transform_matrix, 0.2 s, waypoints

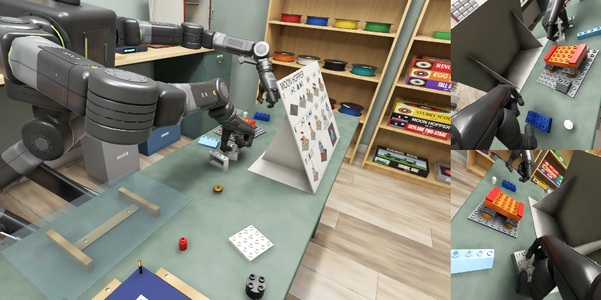R 532 -46 777, 0 0 -100, 82 57 0, 15, tips 17 25 107, 18 67 108, 6 43 70, -10 40 62, -21 39 57. L 653 276 817, 0 0 -100, -45 89 0, 25, tips 17 -19 106, 17 -75 107, 7 -43 74, -10 -40 66, -21 -39 60. Base. Camera 492 -760 1173, 1 87 -49, 100 3 8
right matrix: -0.568 0.823 -0.004 0.532 0.823 0.568 0.002 -0.046 0.004 -0.002 -1.000 0.777; gripper: 0.015; thumb: 0.017 0.025 0.107; index: 0.018 0.067 0.108; middle: 0.006 0.043 0.070; ring: -0.010 0.040 0.062; little: -0.021 0.039 0.057
left matrix: -0.894 -0.449 -0.003 0.653 -0.449 0.894 -0.004 0.276 0.004 -0.003 -1.000 0.817; gripper: 0.025; thumb: 0.017 -0.019 0.106; index: 0.017 -0.075 0.107; middle: 0.007 -0.043 0.074; ring: -0.010 -0.040 0.066; little: -0.021 -0.039 0.060
base: 0.000 0.000 0.000

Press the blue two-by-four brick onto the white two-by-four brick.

right matrix: -0.566 0.824 -0.004 0.532 0.824 0.566 -0.001 -0.046 0.002 -0.003 -1.000 0.779; gripper: 0.000; thumb: 0.017 0.028 0.105; index: 0.018 0.062 0.106; middle: 0.006 0.043 0.068; ring: -0.010 0.040 0.060; little: -0.020 0.040 0.055
left middle: 0.006 -0.043 0.074; ring: -0.010 -0.040 0.065; little: -0.021 -0.039 0.059
